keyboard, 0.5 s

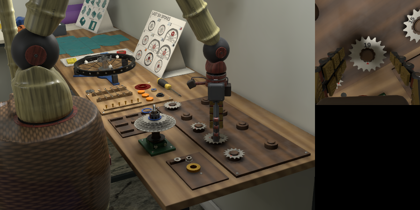R 161 632 1286, 0 100 0, -13 0 -99, 90. Camera 1487, -2 38 92, 100 6 0

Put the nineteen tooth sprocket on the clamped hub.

> a1 f15
